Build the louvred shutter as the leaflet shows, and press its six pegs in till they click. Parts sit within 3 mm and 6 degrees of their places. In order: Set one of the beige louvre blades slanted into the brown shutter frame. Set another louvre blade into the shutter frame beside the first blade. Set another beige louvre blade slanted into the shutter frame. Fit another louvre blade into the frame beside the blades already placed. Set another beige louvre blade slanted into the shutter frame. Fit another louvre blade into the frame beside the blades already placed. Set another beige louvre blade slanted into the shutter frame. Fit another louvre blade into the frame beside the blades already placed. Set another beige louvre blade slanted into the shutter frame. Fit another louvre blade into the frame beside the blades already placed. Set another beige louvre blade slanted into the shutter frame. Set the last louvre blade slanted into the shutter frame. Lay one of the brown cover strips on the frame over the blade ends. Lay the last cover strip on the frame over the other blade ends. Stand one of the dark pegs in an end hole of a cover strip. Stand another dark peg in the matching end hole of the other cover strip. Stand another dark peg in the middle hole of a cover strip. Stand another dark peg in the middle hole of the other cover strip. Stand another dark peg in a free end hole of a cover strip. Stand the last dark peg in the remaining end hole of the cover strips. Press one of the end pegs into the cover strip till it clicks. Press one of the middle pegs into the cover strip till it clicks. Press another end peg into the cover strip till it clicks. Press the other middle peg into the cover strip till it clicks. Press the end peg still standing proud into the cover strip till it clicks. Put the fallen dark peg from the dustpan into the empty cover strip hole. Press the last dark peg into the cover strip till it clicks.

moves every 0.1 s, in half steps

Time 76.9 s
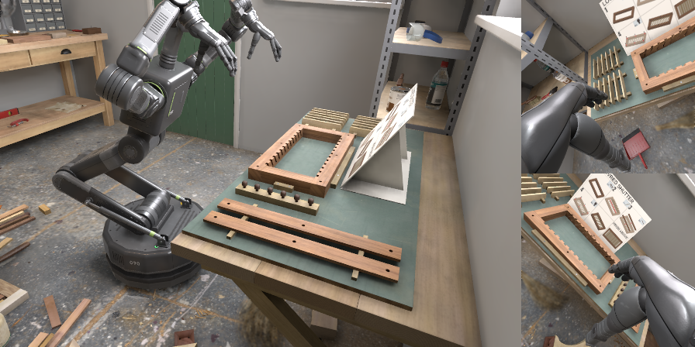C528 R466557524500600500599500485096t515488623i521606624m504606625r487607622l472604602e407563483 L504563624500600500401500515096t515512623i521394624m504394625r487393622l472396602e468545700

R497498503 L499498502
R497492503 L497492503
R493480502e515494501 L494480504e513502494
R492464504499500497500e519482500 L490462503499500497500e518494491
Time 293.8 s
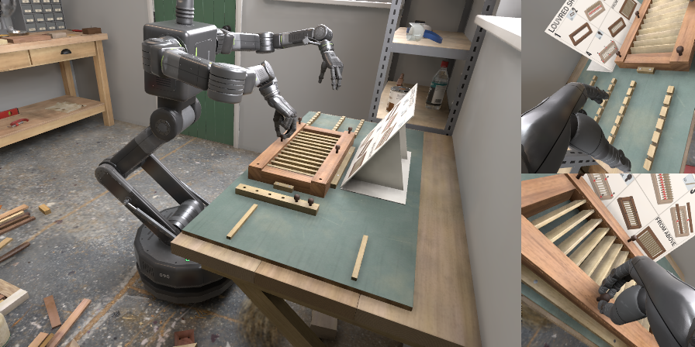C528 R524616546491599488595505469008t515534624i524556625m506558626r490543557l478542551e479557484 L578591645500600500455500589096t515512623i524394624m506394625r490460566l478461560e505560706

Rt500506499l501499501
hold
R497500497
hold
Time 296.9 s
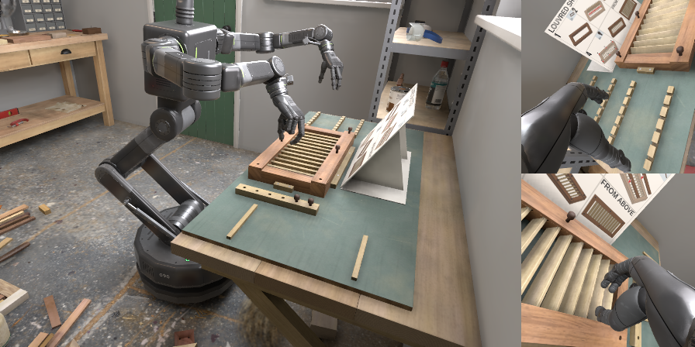C528 R527607513487599490579505439030t515524624i524569625m506570625r490540566l479539560e464552472 L578591645500600500455500589096t515512623i524394624m506394625r490460566l478461560e505560706

R507504388496534499500
R505504387496534499500
R505504387498536499500
R507504388498534499500
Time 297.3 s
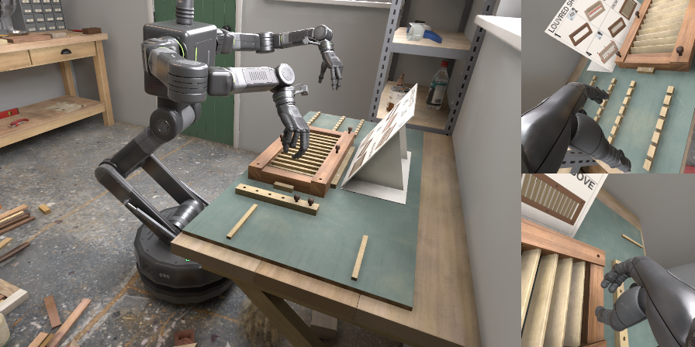C528 R528609489484598492561503421030t515524624i524569625m506570625r490540566l479539560e456553467 L578591645500600500455500589096t515512623i524394624m506394625r490460566l478461560e505560706

R509502389496534499500
R507502388496534499500
R508504386496534499500
R506514390496534499500
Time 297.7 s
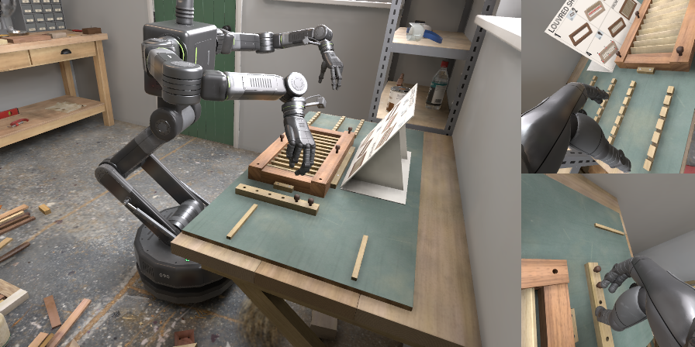C528 R530610466483598494540502408030t515524624i524569625m506570625r490540566l479539560e453554466 L578591645500600500455500589096t515512623i524394624m506394625r490460566l478461560e505560706

R506524405496530499500
R502536439498518499500
R500540475498508499500
R499528496
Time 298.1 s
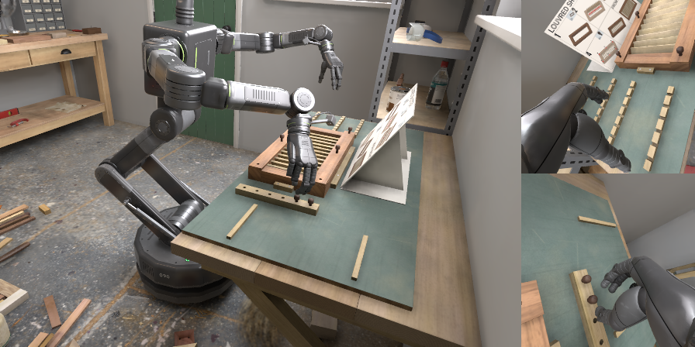C528 R530618455482598495528501404030t515524624i524569625m506570625r490540566l479539560e454557467 L578591645500600500455500589096t515512623i524394624m506394625r490460566l478461560e505560706

R499510502
hold
hold
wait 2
R499498502
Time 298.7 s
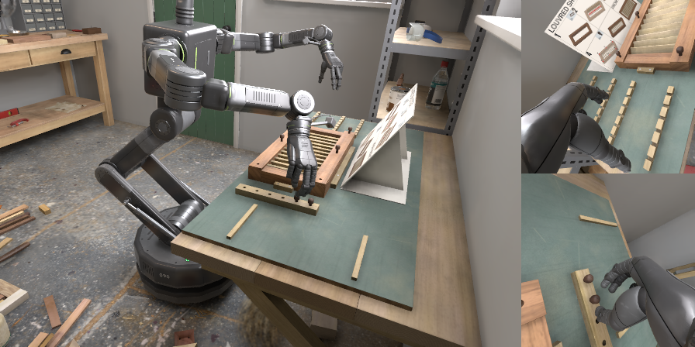C528 R531618455483598495528500404030t515524624i524569625m506570625r490540566l479539560e454557467 L578591645500600500455500589096t515512623i524394624m506394625r490460566l478461560e505560706

hold
hold
hold
R497510501t500504500i500496500m500496500
R497522501
